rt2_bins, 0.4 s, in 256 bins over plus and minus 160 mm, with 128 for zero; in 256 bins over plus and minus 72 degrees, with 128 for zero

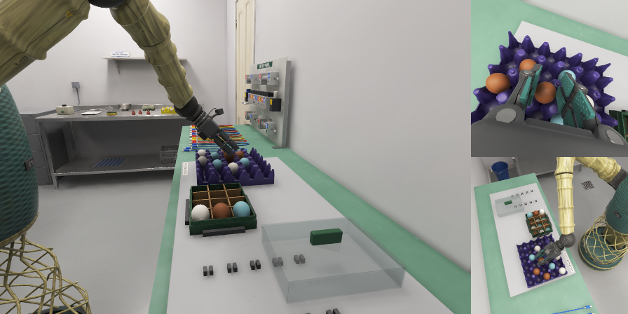R 841 0 106, 69 -14 -71, -21 -98 0, 39. Base. Camera 521 -870 355, 35 89 -30, 93 -36 0

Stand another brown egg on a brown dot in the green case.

0 117 89 161 128 127 116 173 128 128 128
